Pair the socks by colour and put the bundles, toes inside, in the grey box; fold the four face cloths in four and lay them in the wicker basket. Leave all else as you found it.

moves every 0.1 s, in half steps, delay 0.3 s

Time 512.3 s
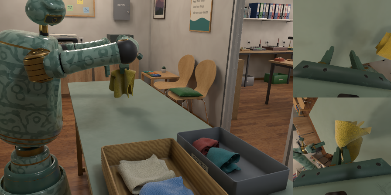C516 R467564613489576564521565427008e479523505 L437584683513591461528459413050e360544686

hold
hold
hold
hold
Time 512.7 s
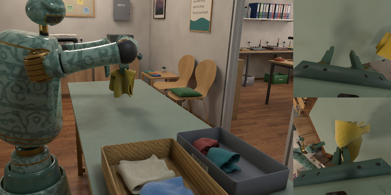C516 R467564613489576564521565427008e479523505 L437584683513591461528459413050e360544686

hold
hold
hold
hold
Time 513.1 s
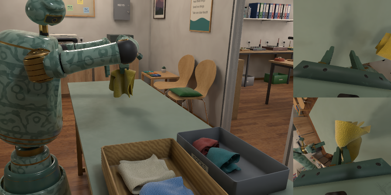C516 R467564613489576564521565427008e479523505 L437584683513591461528459413050e360544686

hold
hold
hold
R511490465500508500500
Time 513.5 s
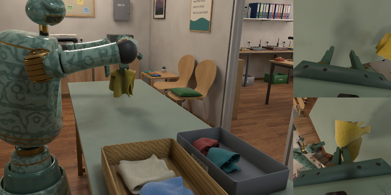C516 R467564613489576564521565427008e479523505 L437584683513591461528459413050e360544686

R523480429499516498500
R528478416497516500500
R529482417494516499500
R528482420494518499500
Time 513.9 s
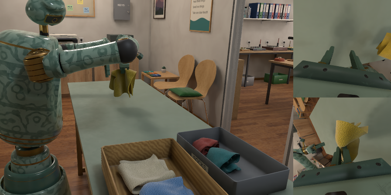C516 R470562606493576565517565426008e479521497 L437584683513591461528459413050e360544686

R530482419496518498500
R532482418496518498500
R532484418494518499500
R530486419494518499500
